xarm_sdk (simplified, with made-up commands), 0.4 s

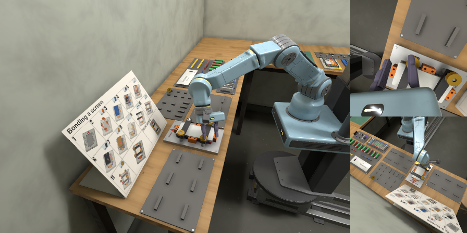R 578 407 74, -17 45 -88, 93 36 0, 38. Base. Camera 582 1012 619, 15 -79 -60, -99 -17 -3
arm.set_servo_cartesian([578.1, 406.9, 74.5, 179.7, -28.6, 111.4])
arm.set_gripper_position(453)
base.move(0.0, 0.0, 0.0)

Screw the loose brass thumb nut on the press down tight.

arm.set_servo_cartesian([596.5, 405.1, 70.4, 179.7, -28.8, 111.5])
base.move(-0.1, 0.1, 0.1)
